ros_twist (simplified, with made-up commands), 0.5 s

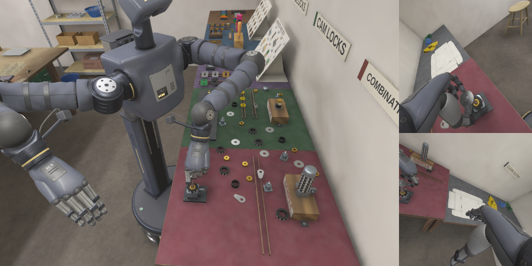R 330 -500 273, 0 0 -100, 100 9 0, 96, tips 15 -12 123, 21 106 124, 4 106 125, -13 107 122, -28 104 102. L 406 -201 116, -12 2 -99, -49 87 8, 21, tips 17 -21 107, 17 -70 109, 6 -45 63, -10 -42 56, -22 -41 51. Camera 759 -568 753, -48 58 -66, 79 60 -5

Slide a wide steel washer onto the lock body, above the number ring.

right_twist: {linear: {x: 0.000, y: 0.000, z: 0.000}, angular: {x: 0.00, y: 0.00, z: 0.00}}
right_gripper: {position: 0.096}
right_thumb: {thumb_x: 0.000, thumb_y: 0.000, thumb_z: 0.000}
right_index: {index_x: 0.000, index_y: 0.000, index_z: 0.000}
right_middle: {middle_x: 0.000, middle_y: 0.000, middle_z: 0.000}
right_ring: {ring_x: 0.000, ring_y: 0.000, ring_z: 0.000}
right_little: {little_x: 0.000, little_y: 0.000, little_z: 0.000}
left_twist: {linear: {x: 0.000, y: -0.001, z: -0.098}, angular: {x: 0.00, y: 0.00, z: 0.00}}
left_gripper: {position: 0.006}
left_thumb: {thumb_x: 0.000, thumb_y: 0.000, thumb_z: 0.000}
left_index: {index_x: 0.000, index_y: 0.000, index_z: 0.000}
left_middle: {middle_x: 0.000, middle_y: 0.000, middle_z: 0.000}
left_ring: {ring_x: 0.000, ring_y: 0.000, ring_z: 0.000}
left_little: {little_x: 0.000, little_y: 0.000, little_z: 0.000}
